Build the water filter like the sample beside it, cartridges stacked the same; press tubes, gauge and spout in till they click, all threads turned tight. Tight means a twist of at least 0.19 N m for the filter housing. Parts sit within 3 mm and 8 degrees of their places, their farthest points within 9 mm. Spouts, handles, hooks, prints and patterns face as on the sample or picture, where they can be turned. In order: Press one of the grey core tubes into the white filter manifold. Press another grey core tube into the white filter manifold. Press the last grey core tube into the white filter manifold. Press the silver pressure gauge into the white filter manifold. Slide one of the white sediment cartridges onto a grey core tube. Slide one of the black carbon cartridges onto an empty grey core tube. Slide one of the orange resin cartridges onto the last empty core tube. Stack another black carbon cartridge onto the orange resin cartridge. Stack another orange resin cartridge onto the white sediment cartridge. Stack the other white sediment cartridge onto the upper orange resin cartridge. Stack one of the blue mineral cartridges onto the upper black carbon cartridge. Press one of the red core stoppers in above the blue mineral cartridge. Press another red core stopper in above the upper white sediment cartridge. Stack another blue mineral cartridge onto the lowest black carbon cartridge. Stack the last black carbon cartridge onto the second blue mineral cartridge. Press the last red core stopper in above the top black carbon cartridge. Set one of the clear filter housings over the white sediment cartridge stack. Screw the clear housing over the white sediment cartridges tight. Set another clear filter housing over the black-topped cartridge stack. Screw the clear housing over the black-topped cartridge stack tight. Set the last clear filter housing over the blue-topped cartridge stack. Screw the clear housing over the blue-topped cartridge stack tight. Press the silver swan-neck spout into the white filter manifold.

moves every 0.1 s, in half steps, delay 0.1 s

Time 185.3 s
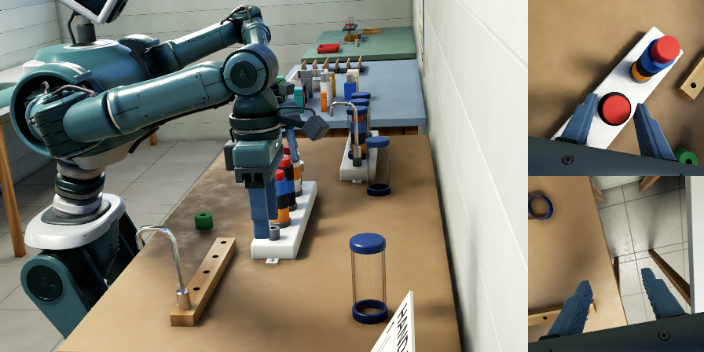C518 R493594479500600500480500402059e424557505 L504613623516586452405500470047e488546722

hold
L506476504
L515454509501498502506
L538460527509490505500
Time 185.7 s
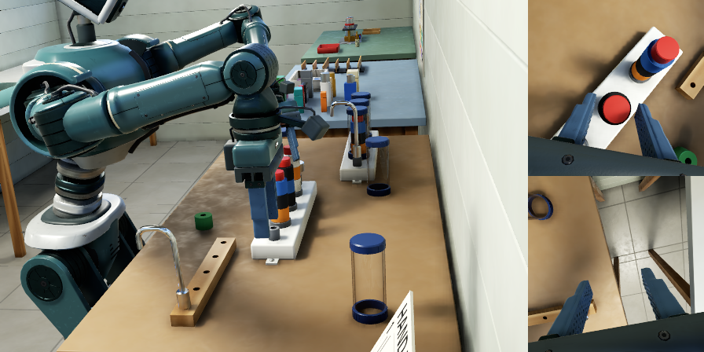C518 R493594479500600500480500402059e424557505 L506608624516587452405500469048e487544723

L561480543516482506512
L575496552519480509500
L581504556519478509506
L583508560519478509500e506494484
